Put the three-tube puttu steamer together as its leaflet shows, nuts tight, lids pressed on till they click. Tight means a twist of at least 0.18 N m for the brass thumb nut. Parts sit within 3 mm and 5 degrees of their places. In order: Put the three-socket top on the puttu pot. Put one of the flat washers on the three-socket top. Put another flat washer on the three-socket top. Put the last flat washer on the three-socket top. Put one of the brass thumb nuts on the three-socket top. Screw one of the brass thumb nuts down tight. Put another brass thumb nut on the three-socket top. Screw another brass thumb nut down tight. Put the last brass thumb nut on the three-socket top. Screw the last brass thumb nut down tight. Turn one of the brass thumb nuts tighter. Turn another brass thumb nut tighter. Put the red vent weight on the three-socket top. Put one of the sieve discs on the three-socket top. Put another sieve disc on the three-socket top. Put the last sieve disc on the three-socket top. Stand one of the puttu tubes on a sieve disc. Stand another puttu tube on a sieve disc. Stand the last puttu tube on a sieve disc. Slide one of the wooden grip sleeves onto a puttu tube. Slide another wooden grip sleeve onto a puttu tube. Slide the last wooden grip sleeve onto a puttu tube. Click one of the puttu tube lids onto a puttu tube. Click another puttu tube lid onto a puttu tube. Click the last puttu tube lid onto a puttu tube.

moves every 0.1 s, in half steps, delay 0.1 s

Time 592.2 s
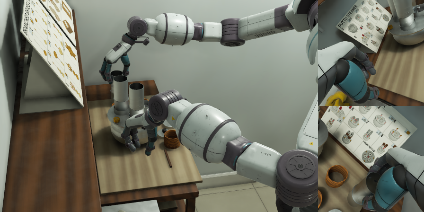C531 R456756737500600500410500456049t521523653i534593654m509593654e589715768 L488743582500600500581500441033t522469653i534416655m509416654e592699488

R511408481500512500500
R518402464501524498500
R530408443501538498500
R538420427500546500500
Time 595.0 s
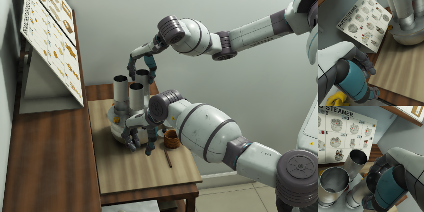C531 R487728678499600499417500556049t522523653i534593654m509592654e576723744 L489744582500600500581500441033t522469653i534416655m509416654e592699488

R500520500
R500512500
hold
hold
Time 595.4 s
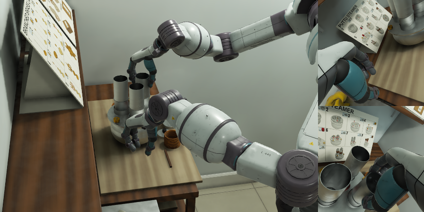C531 R487731678499600499417500556049t522523653i534593654m508592654e577724744 L489743582500600500581500441033t522469653i534416655m509416654e592699488

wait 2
Rt501511499i499494499m500495499
Rt501500500i500500501m500499500
Rt500499500i500501500m500501500
hold
Rt500499500i500501500m500501500
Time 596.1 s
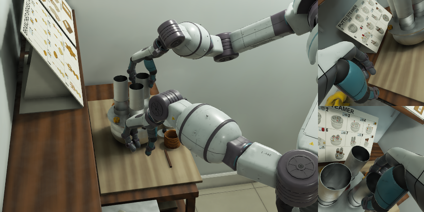C531 R487731678499600499417500556053t522521653i534594655m508594654e577725744 L489744582500600500581500441033t522469653i534416655m509416654e592700488

Ri500501500m500501500
Rt500496500i500505500m500505500
Rt500492500i500508500m500510500
Rt500490500i500509500m500511500
Rm500507500
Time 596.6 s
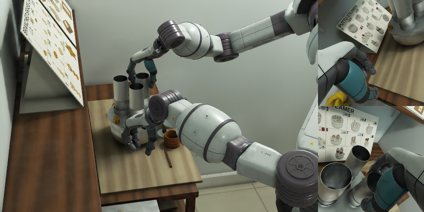C531 R487731678499600499417500556066t522515653i534601655m508602654e577725744 L489744582500600500581500441033t522469653i534416655m509416654e592699488

Rt500497500
Rm501500500
R500490500
R500470500
